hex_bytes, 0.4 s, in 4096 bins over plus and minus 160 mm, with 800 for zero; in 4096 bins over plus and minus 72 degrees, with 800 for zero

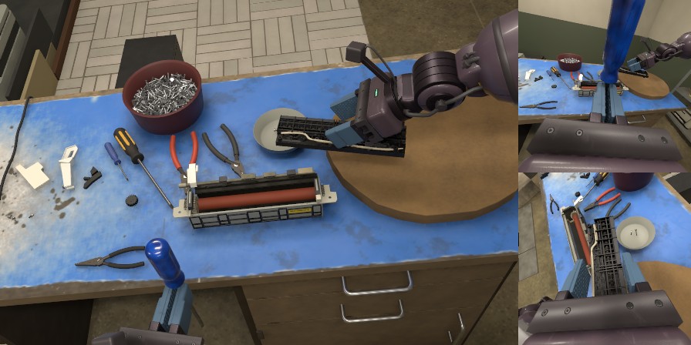R 60 654 568, -80 59 13, 21 6 98, 53. L -162 566 238, 16 1 99, 99 0 -16, 4. Camera 801, -9 80 59, 99 11 0

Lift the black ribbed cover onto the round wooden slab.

6639F85E47AF80988A886800803804800800800FEC
